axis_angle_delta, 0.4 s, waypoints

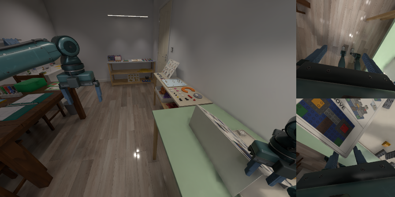R 199 -411 178, -5 7 -100, -63 -77 -2, 46. L 533 184 345, 0 0 -100, 0 -100 0, 110. Base. Camera 118 -17 571, 85 -16 -51, -19 -98 0

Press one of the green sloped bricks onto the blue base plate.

right position: -3.2 -3.0 0.3; rotation: -0.50 -0.19 -0.85 10.3; gripper: 4.6
left position: 0.0 0.0 0.0
base: 0.0 0.0 0.0
